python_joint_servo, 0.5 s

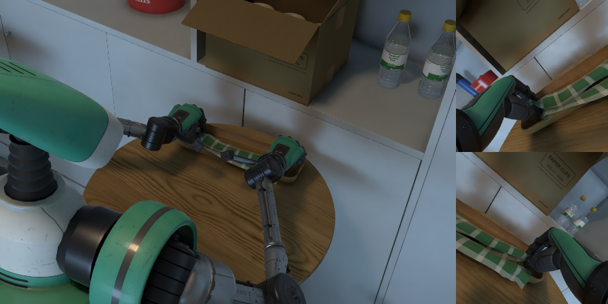R joints 43 32 -39 87 0 -44 49, 700 -199 816, 48 0 -87, 87 -2 48, 1, tips 15 39 125, 21 55 126, 4 54 125, -13 54 121, -28 56 110. L joints 89 23 -105 79 8 -52 98, 703 46 816, 48 -2 -88, -88 2 -48, 0, tips 14 -40 124, 22 -54 125, 4 -55 125, -13 -54 121, -28 -56 109. Torso joints 205. Base. Camera -417 -536 1862, 69 30 -66, 43 -90 3
right.servo_j([0.756, 0.558, -0.673, 1.525, 0.006, -0.760, 0.851])
right.gripper.move(0.001)
right.move_thumb(0.015, 0.039, 0.125)
right.move_index(0.021, 0.055, 0.126)
right.move_middle(0.004, 0.054, 0.125)
right.move_ring(-0.013, 0.054, 0.121)
right.move_little(-0.028, 0.056, 0.110)
left.servo_j([1.549, 0.404, -1.832, 1.375, 0.145, -0.908, 1.717])
left.gripper.move(0.000)
left.move_thumb(0.014, -0.040, 0.124)
left.move_index(0.022, -0.054, 0.125)
left.move_middle(0.004, -0.055, 0.125)
left.move_ring(-0.013, -0.054, 0.121)
left.move_little(-0.028, -0.056, 0.109)
torso.move(0.205)
base.move(0.000, 0.000, 0.000)

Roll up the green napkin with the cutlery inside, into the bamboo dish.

right.servo_j([0.757, 0.604, -0.655, 1.606, 0.059, -0.814, 0.827])
right.gripper.move(0.043)
right.move_thumb(0.015, 0.018, 0.124)
right.move_index(0.021, 0.075, 0.125)
right.move_middle(0.004, 0.076, 0.126)
right.move_ring(-0.013, 0.075, 0.121)
right.move_little(-0.028, 0.076, 0.110)
left.servo_j([1.586, 0.465, -1.813, 1.473, 0.180, -0.945, 1.679])
left.gripper.move(0.042)
left.move_thumb(0.015, -0.018, 0.125)
left.move_index(0.020, -0.075, 0.126)
left.move_middle(0.004, -0.075, 0.126)
left.move_ring(-0.013, -0.075, 0.121)
left.move_little(-0.028, -0.077, 0.109)
